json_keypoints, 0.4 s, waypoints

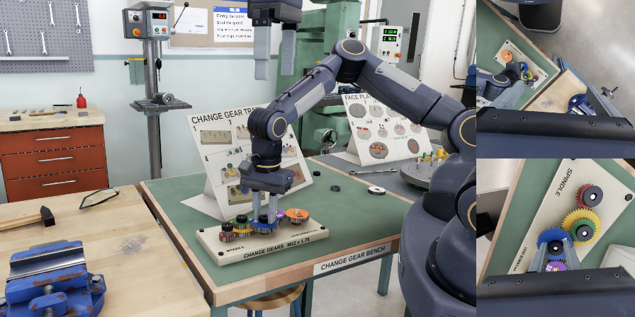R 479 12 66, 0 0 -100, 100 -7 0, 27. L 402 194 417, 0 0 -100, 0 100 0, 110. Base. Camera 206 764 449, 40 -87 -29, -91 -42 1
{"right": {"points": [479.4, 12.2, 185.9, 456.1, 13.7, 65.9, 502.8, 10.5, 65.9]}, "left": {"points": [402.2, 193.8, 537.2, 401.9, 258.7, 417.2, 401.9, 128.8, 417.2]}, "base": [0.0, 0.0, 0.000]}

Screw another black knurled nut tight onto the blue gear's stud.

{"right": {"points": [480.3, 11.7, 186.3, 450.3, 15.2, 66.4, 509.4, 8.3, 66.2]}, "left": {"points": [402.3, 193.5, 537.4, 401.9, 258.6, 417.4, 401.9, 128.6, 417.4]}, "base": [0.1, 0.0, 0.000]}
